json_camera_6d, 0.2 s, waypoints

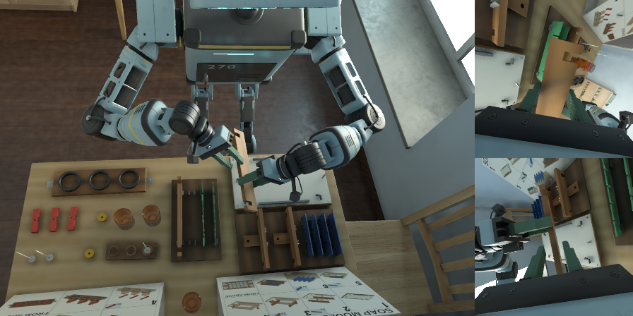R -8 14 1007, 63 58 51, -76 36 54, 34. L 32 74 1014, -77 35 53, -62 -22 -76, 49. Base. Camera 1914, 11 -45 -88
{"right": {"position": [-0.008, 0.014, 1.007], "rotation": [-0.130, 0.731, -0.670, -0.762, 0.358, 0.539], "gripper": 0.034}, "left": {"position": [0.032, 0.074, 1.014], "rotation": [0.151, 0.911, -0.384, -0.619, -0.216, -0.755], "gripper": 0.049}, "base": [0.000, 0.000, 0.000]}

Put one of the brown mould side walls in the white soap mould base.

{"right": {"position": [-0.005, 0.017, 1.011], "rotation": [-0.130, 0.731, -0.670, -0.762, 0.358, 0.539], "gripper": 0.034}, "left": {"position": [0.032, 0.073, 1.014], "rotation": [0.150, 0.911, -0.383, -0.618, -0.216, -0.756], "gripper": 0.039}, "base": [0.000, 0.000, 0.000]}
